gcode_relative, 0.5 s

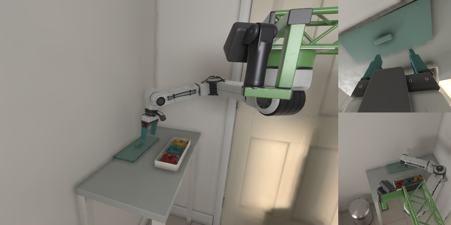R 880 -145 77, 12 -1 -99, -19 -98 -1, 77. Camera 509 640 434, 30 -92 -25, -95 -32 4

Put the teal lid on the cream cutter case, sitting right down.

G91 G1 X40.0 Y18.5 Z-17.0 A-0.7 B-2.5 C8.0 S77.4
